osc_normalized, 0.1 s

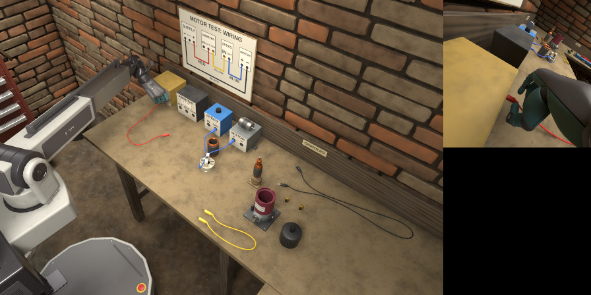R 762 229 895, 19 0 -98, 3 -100 0, 8, tips 17 29 104, 18 67 105, 6 36 85, -9 31 78, -18 32 69. Base. Camera 11 -858 1957, 50 45 -74, 68 -73 1

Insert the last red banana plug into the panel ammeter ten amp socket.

[-0.077, -0.044, 0.051, -0.001, -0.001, -0.023, 0.83, 0.000, 0.000, 0.000, 0.000, 0.000, 0.000, 0.000, 0.000, 0.000, 0.000, 0.000, 0.000, 0.000, 0.000, 0.000, 0.000, 0.000, 0.000]
